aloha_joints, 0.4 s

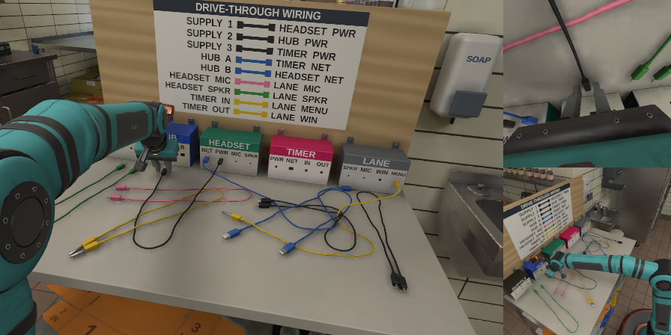R joints 6 11 94 -1 45 2, 866 -94 23, 49 -7 -87, 14 99 0, 23. Base. Camera -28 -227 490, 88 -14 -46, -12 -99 6
[0.113, 0.186, 1.640, -0.015, 0.792, 0.036, 0.21, 0.000, 0.000, 0.000]

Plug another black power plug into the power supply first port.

[0.112, 0.189, 1.649, -0.021, 0.781, 0.047, 0.21, 0.000, 0.000, 0.000]
